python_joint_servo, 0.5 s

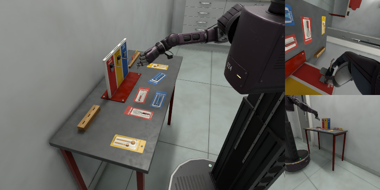R joints -44 53 33 120 87 -26 -100, 397 -382 991, 79 -32 -52, 38 92 1, 12, tips 14 21 104, 13 54 105, 5 37 53, -8 36 47, -18 35 43. Torso joints 745. Base. Camera 454 470 1459, -6 -78 -62, -100 9 -1
arm.servo_j([-0.775, 0.926, 0.583, 2.089, 1.514, -0.456, -1.745])
arm.gripper.move(0.012)
arm.move_thumb(0.014, 0.021, 0.104)
arm.move_index(0.013, 0.054, 0.105)
arm.move_middle(0.005, 0.037, 0.053)
arm.move_ring(-0.008, 0.036, 0.047)
arm.move_little(-0.018, 0.035, 0.043)
torso.move(0.745)
base.move(0.000, 0.000, 0.000)

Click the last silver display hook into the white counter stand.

arm.servo_j([-0.461, 1.014, 0.599, 1.513, 2.007, -0.795, -2.294])
arm.gripper.move(0.000)
arm.move_thumb(0.015, 0.039, 0.099)
arm.move_index(0.016, 0.038, 0.100)
arm.move_middle(0.005, 0.037, 0.054)
arm.move_ring(-0.009, 0.035, 0.047)
torso.move(0.744)
